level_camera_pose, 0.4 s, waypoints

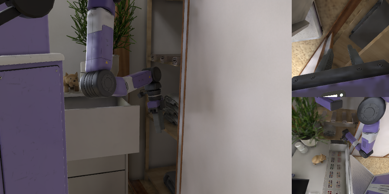R 76 415 1256, 19 98 -6, 35 -1 94, 43. Camera 494, 0 20 98, 100 -2 0
R519604564519598494535499594043

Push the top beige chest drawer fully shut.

R509596548499600502554499584043
